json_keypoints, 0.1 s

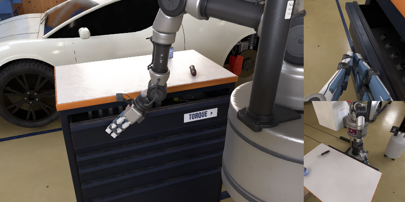R 472 401 884, 32 61 -72, 89 -45 0, 14. Camera -458 539 1481, 85 -27 -45, -32 -95 -2
{"arm": {"points": [434.3, 327.3, 970.3, 457.1, 408.8, 883.5, 487.2, 393.4, 883.6]}}

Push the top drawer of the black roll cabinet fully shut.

{"arm": {"points": [454.9, 329.0, 970.4, 481.3, 409.7, 883.9, 510.3, 393.3, 883.9]}}
